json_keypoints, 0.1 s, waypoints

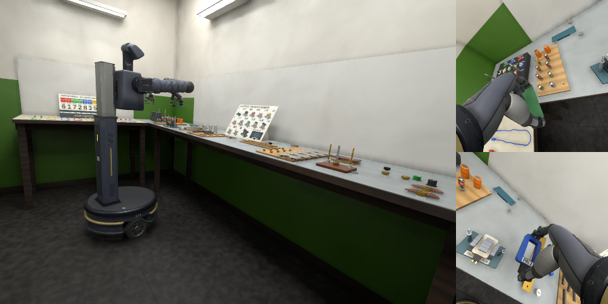R 512 22 1037, 1 -1 -100, 99 -11 2, 89, tips 15 -6 124, 23 98 125, 6 98 126, -10 43 56, -22 42 51. L 455 395 1037, 0 0 -100, -99 -15 0, 55, tips 15 1 125, 15 -93 127, 6 -45 63, -10 -43 56, -22 -42 51. Base. Camera -721 -1656 1025, 76 62 -19, 64 -76 8
{"right": {"points": [509.8, 22.6, 1157.2, 457.6, 27.8, 1036.4, 565.5, 15.9, 1038.0], "thumb": [14.6, -5.7, 124.3], "index": [23.3, 97.6, 125.5], "middle": [5.8, 98.1, 125.8], "ring": [-9.9, 42.5, 56.1], "little": [-21.9, 41.7, 50.8]}, "left": {"points": [455.7, 395.5, 1157.0, 418.5, 389.7, 1037.1, 492.3, 400.6, 1036.9], "thumb": [14.9, 0.6, 124.6], "index": [15.2, -93.4, 126.5], "middle": [6.2, -44.6, 62.9], "ring": [-9.9, -42.9, 56.0], "little": [-22.0, -42.2, 50.6]}, "base": [0.0, 0.0, 0.000]}

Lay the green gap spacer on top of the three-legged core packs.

{"right": {"points": [519.1, 83.3, 1144.0, 472.9, 90.1, 1023.9, 565.9, 76.4, 1024.2], "thumb": [14.8, 17.3, 126.3], "index": [22.5, 83.7, 127.2], "middle": [6.4, 88.3, 126.2], "ring": [-10.0, 42.7, 55.9], "little": [-21.5, 41.8, 50.7]}, "left": {"points": [455.5, 395.3, 1157.3, 425.0, 390.8, 1037.5, 483.8, 399.2, 1037.0], "thumb": [14.7, -11.5, 125.6], "index": [15.6, -82.1, 127.6], "middle": [6.2, -44.6, 62.8], "ring": [-10.1, -42.7, 56.0], "little": [-21.3, -41.3, 51.3]}, "base": [0.0, 0.0, 0.001]}
